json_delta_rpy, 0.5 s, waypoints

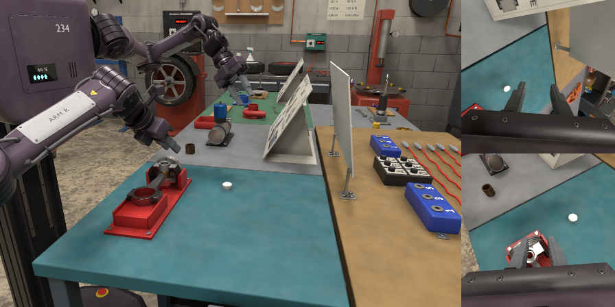R 313 184 136, 14 67 -73, 98 -20 0, 32. L 423 431 242, 63 -23 -74, 74 -9 66, 41. Base. Camera 838 -504 438, -42 84 -35, 89 45 1

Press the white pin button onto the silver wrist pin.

{"right": {"position": {"x": 122.5, "y": 65.1, "z": -53.3}, "rotation": {"roll": -1.1, "pitch": 0.1, "yaw": -2.3}, "grip": 0.45}, "left": {"position": {"x": 0.6, "y": 0.7, "z": -0.6}}}
